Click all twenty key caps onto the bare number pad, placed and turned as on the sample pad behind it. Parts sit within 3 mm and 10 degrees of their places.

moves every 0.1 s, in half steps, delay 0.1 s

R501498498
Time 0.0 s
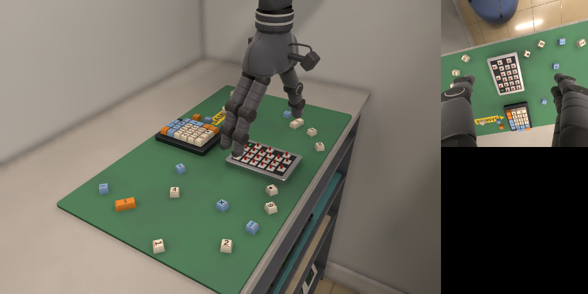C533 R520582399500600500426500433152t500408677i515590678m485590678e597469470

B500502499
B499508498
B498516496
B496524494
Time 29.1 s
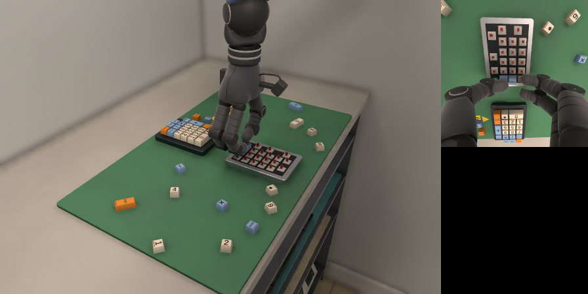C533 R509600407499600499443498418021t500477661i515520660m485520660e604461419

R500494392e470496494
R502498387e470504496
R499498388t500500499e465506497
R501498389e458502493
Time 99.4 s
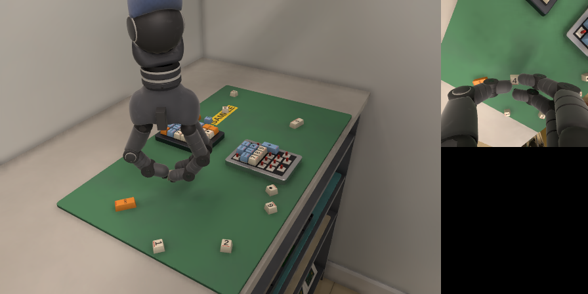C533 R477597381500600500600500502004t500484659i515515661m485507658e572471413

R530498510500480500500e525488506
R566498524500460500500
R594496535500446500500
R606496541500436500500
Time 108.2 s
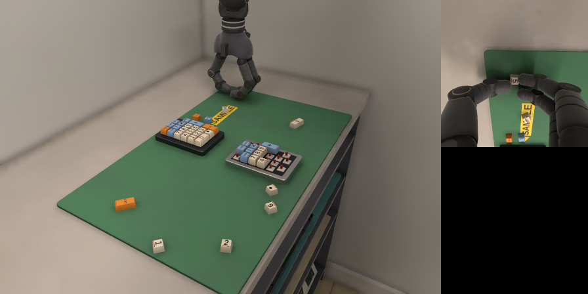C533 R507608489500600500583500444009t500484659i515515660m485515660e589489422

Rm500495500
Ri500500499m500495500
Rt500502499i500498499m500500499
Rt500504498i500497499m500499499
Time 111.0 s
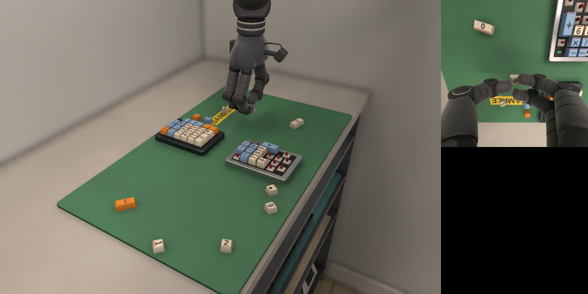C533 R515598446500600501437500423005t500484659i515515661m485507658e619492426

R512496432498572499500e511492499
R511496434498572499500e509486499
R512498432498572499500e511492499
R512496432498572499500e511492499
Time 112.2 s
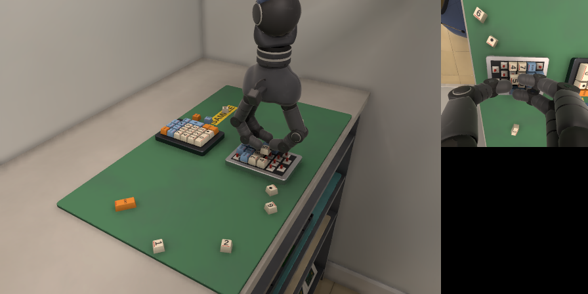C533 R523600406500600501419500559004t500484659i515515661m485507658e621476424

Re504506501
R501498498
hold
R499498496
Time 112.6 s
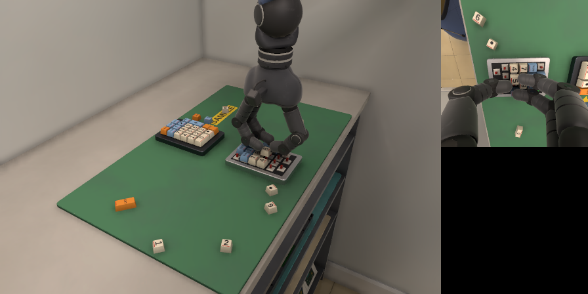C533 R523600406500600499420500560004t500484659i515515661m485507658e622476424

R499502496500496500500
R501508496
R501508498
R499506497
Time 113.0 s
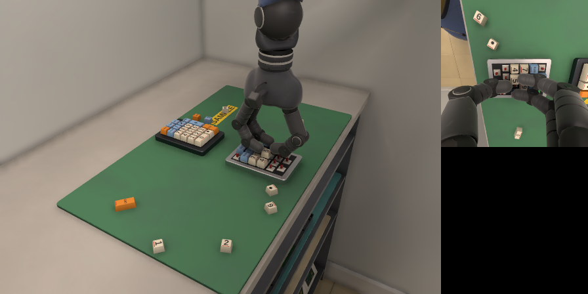C533 R523601405500600499419500558004t500484659i515515661m485507658e622477424

R499504496
R499502496503500499500t500502499i500496498
Rt500501500i500499500
R499498497500500500500t500498500i500502500m500502500
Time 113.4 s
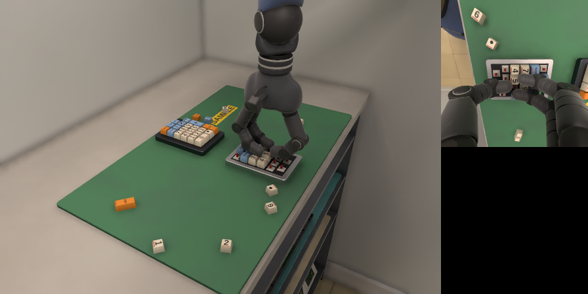C533 R523602405500600500419500558005t500484659i515515661m485507658e621478424

Rt500497500i500503500m500503500
Rt500495500i500505500m500505500
Ri500505500m500508501
Rt500498499m500508501
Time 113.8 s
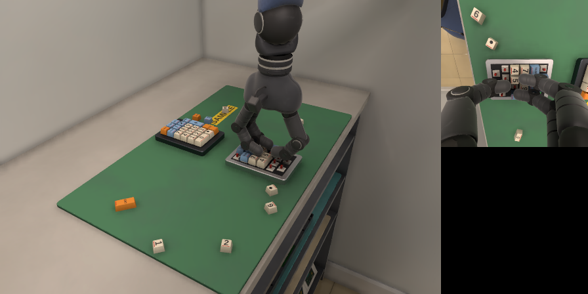C533 R523602406500600500419500558010t500481660i515517661m485510658e621478424

Rt500500499i500502499m500506501
Ri500500499m500503501
Ri500499499m500502501
R501494498t500498500i500501500m500503501
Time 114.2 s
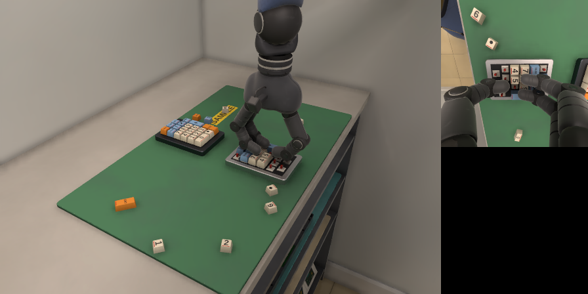C533 R523603405500600500419500558017t500480659i515520660m485518659e621478424

R501486498i500501500
R499484496
hold
hold
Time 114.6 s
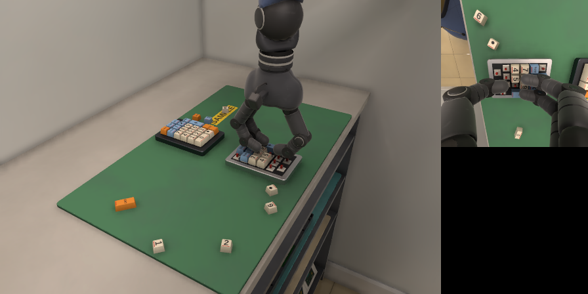C533 R523601405500600500419500558020t500478659i515521660m485520660e622477424

hold
hold
hold
R501496498
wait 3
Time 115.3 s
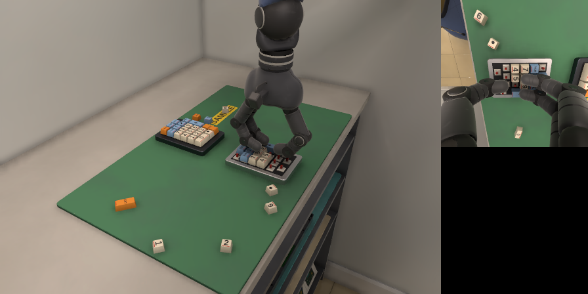C533 R523600405500600500419500558020t500478659i515521660m485520660e622477424

R480498504504500506500
R464500507509500511500
R473506504508500509500
R492512499e502506501
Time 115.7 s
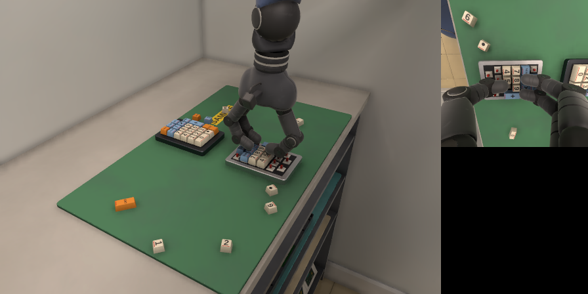C533 R518601407495600504419494558020t500478659i515521660m485520660e621478424

R501516498
R501514496
R499512497
Rt500499503
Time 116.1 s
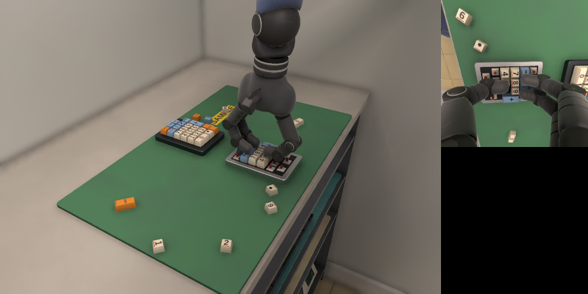C533 R518603407495600504419493558019t500479656i515521660m485520660e621478424

hold
R499510497m500501500
R499508497500500500500t500499504
R498492499497500497500
R497476495496496494500t500498504
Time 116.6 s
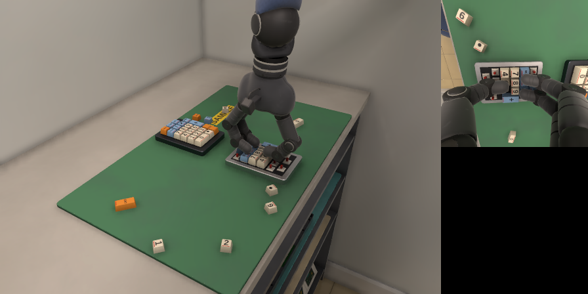C533 R518603407495600504419494558019t500479657i515521660m485520660e620478424

R499474470496476492500
R502480444497452495500t500500499e478476495
R504488419499434497500
R504494406501422498500
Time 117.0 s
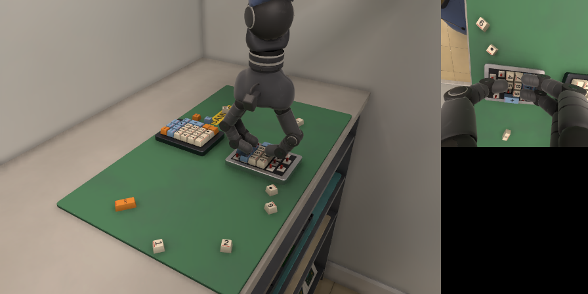C533 R518599401499600500409499542021t500477660i515521660m485521660e617474423

R504498404501418498500e467492498
R504500406498418499500t500500499e466488495
R504508423498434499500e470496496
R502514448500456500500e479508499
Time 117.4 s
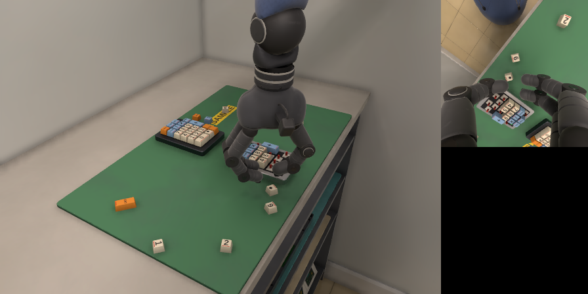C533 R519599381500600501402500481021t500478659i515521660m485521660e609471422

R501510473498478499500
hold
R499498497
hold
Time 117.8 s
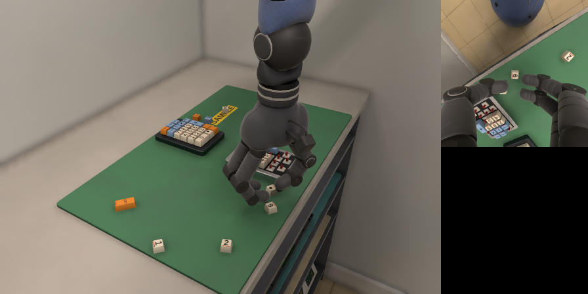C533 R520601374500600500408500461021t500478658i515521660m485521660e605471422

hold
hold
R499516497t500501500i500499500m500499500
R499534496t500503499i500498499m500498499
R501530496t500501500i500499500m500499500
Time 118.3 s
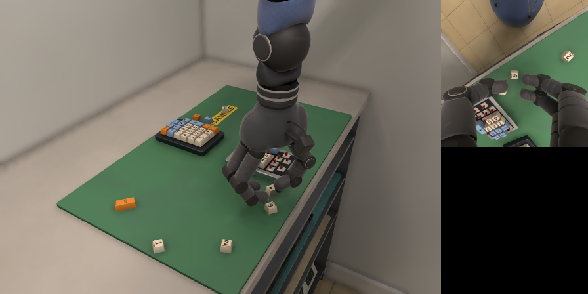C533 R520603374500600500408500462021t500478658i515521660m485521660e605473422

R501516498t500502499i500498499m500498499
R499506497t500499500i500501500m500501500
Rt500501500i500499500m500499500
Rt500502499i500498499m500498499
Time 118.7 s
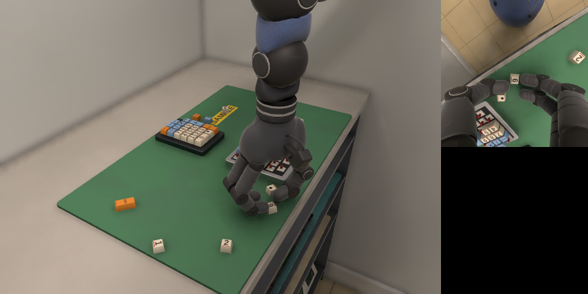C533 R520608374500600500408500462018t500479658i515520659m485519659e604477423

R501498496t500502501i500497501m500498501
Rt500504501i500496501m500496501
Ri500496501m500496501
Rt500504500i500495500m500495500
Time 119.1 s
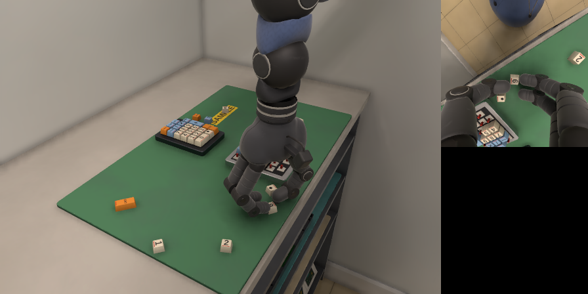C533 R520608374500600500408500462012t500483659i515516660m485517660e604477423

R499498497t500504500i500495500m500495500
Rt500499500i500499500m500495500
Ri500500499m500495500
Rt500501499i500498499m500498500
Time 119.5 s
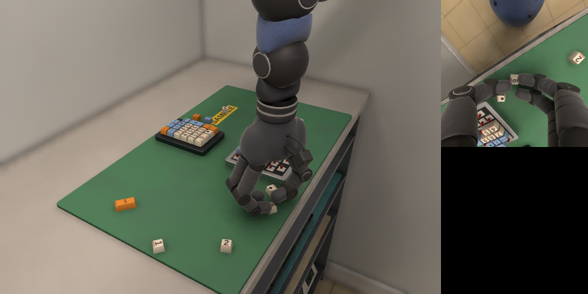C533 R520608374500600500408500462007t500484659i515514661m485511660e604477423

Rt500503499i500497499m500500499
Rt500505498i500496499m500499499
R499496497t500506497i500495498m500498498
R499488497i500494497
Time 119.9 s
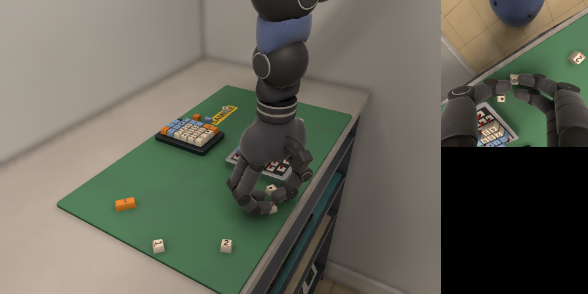C533 R520608374500600500408500462006t500484659i515515661m485509659e604476423

R499476497i500493497m500498499
R501454498e511468493
R501440498e515456492
R499458497
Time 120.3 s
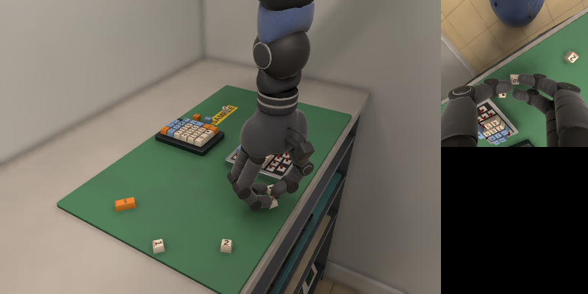C533 R520603374500600500408500461004t500485659i515515661m485507658e605472422

hold
R499500497
hold
R499498502500504500500
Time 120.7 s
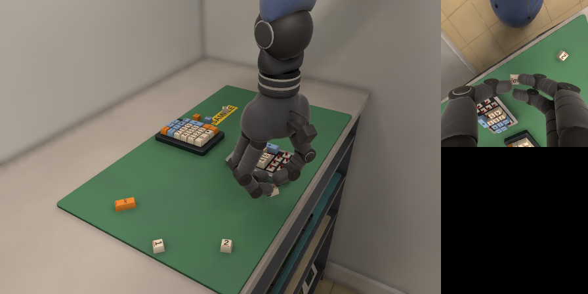C533 R520597374500600500408500462004t500485659i515515662m485507658e606469421

R503496522500520500500
R508496547500538500500t500505498i500492496
R513498570500556500500
R515498583500566500500e553514505
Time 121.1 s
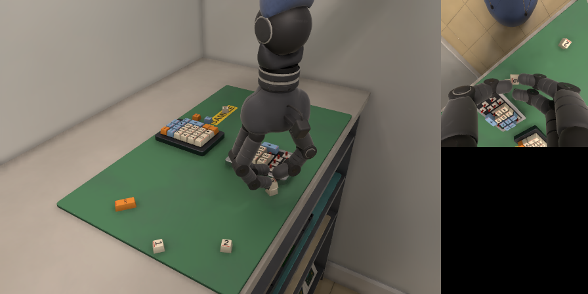C533 R521597379500600500403500476004t500485659i515515662m485507658e610470422

R513498589503570499500e547508503
R511498588503570499500e543514504
R511502575502562501500e539520504
R510508560502550501500e530516504
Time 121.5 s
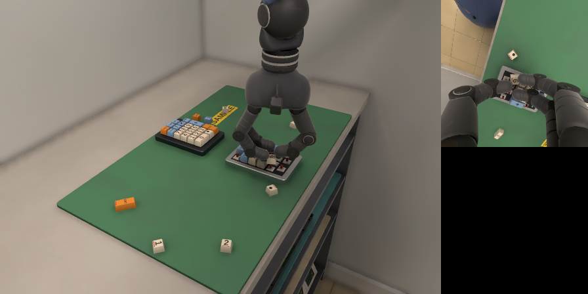C533 R524598399500600499404501529004t500485659i515515662m485507658e621472423

R507508542502534501500e518516502
R501502521502518501500
R500498506503508499500
hold
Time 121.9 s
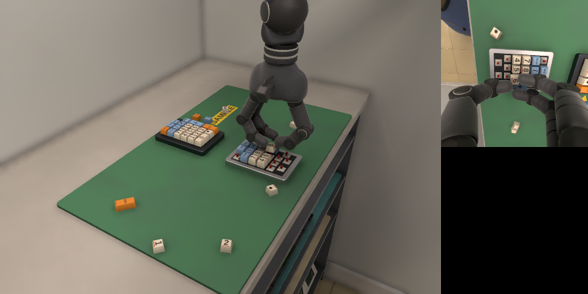C533 R525599410500600499416500554004t500485659i515515662m485507658e625475423

hold
hold
R499504497500498500500
R499510497500496500500
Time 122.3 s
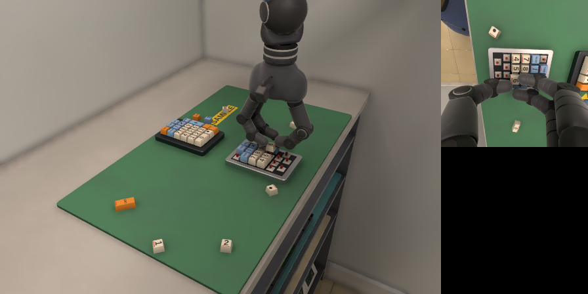C533 R525599410500600500416500555004t500485659i515515662m485507658e625475423

R499510497
R499506497
R499506497i500491495
R499504497t500503498i500493496
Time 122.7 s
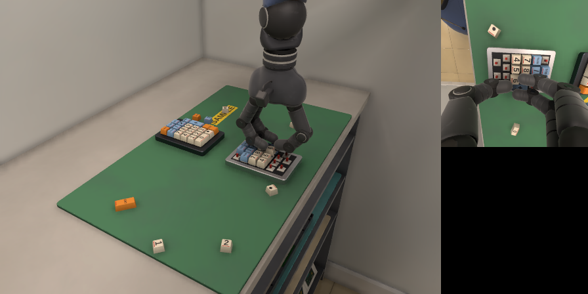C533 R525602410500600500415500553004t500485659i515515662m485507658e624476424

Rt500501499i500498499
Rt500499500i500501501m500501500
Rt500498500i500503501m500502500
Rt500496500i500504500m500504500
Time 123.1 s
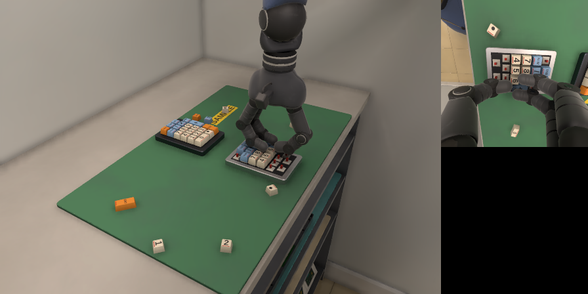C533 R525603410500600500416500553004t500484659i515515661m485507658e624477424

Rt500495500i500506500m500505500
Rt500497499i500506500m500509501
hold
Ri500503499m500506501
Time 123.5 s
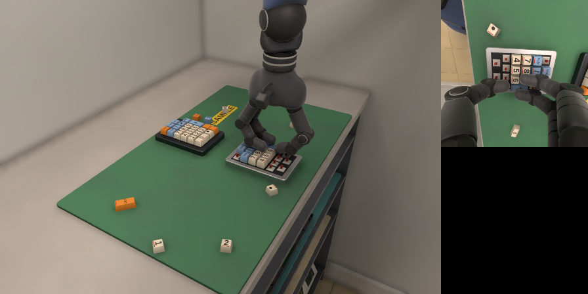C533 R525603410500600500415500553015t500479659i515520661m485514659e624477424

Rm500503501
R499496497t500498500i500502500m500503501
R499490497i500499500m500503501
R499484497t500499500
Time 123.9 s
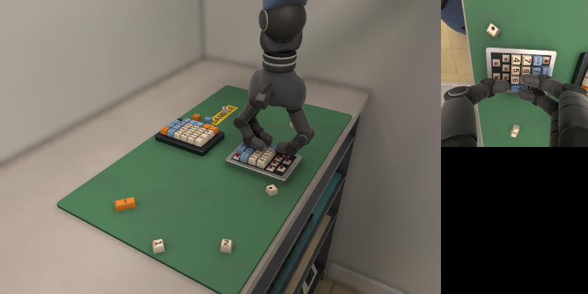C533 R525603410500600500415500553019t500479658i515522660m485518660e624477424

R499486497
hold
R501498496
hold
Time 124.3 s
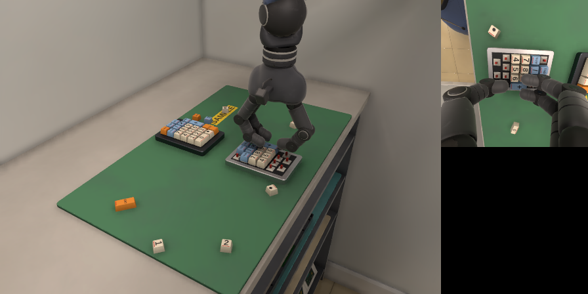C533 R525600410500600500415500553020t500478658i515521660m485520660e625476424

hold
R499498497
R487498500503500505500
R470498503505500510500
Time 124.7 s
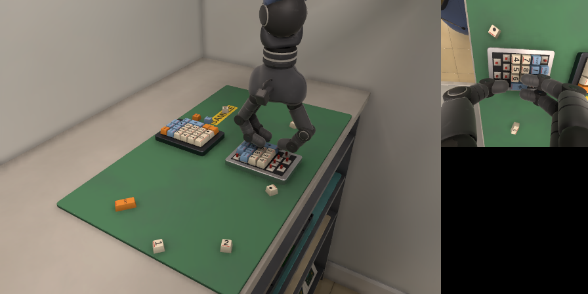C533 R525601410500600500415500553020t500478658i515521660m485520660e625476424

R470504503507500511500
R485510501
R496512499
R499514497e499508502
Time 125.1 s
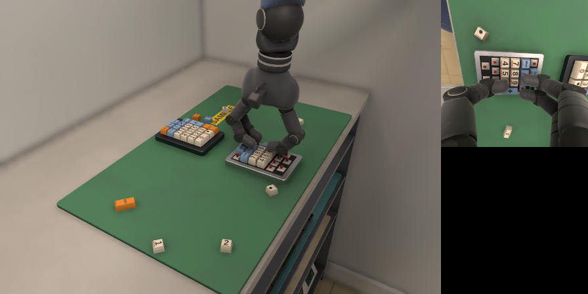C533 R520602411494600504416493553020t500478658i515521660m485521660e624478424

R499514496
R499512497t500499503
hold
Rt500498504
Rt500498505
R499500497501500498500t500497505i500500501
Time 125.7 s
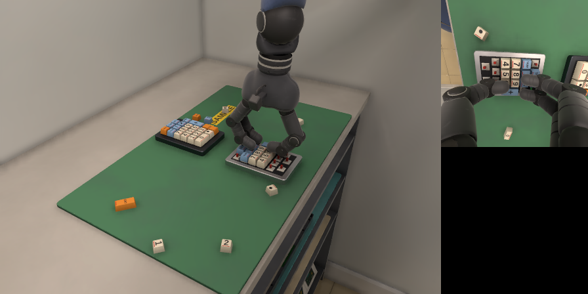C533 R520603411495600503416494553019t500479656i515521660m485521660e624478424

R496482499497500495500t500497505
R486474485496496494500
R471476461496486494500t500499500
R453486438497476495500t500501498e428488495
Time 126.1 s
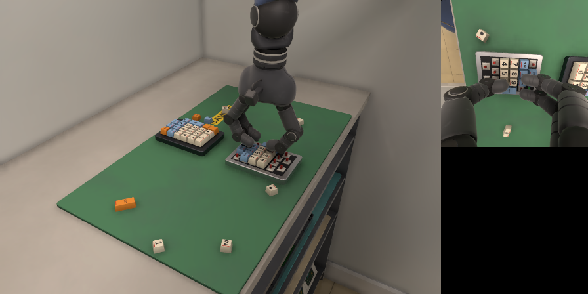C533 R519600410498600501415497552022t500477661i515521660m485521660e621476424

R437492422501470496500e414488493
R430496412501466498500e411492490
R429498409500464500500e411500488
R430496412499464502500e411498483
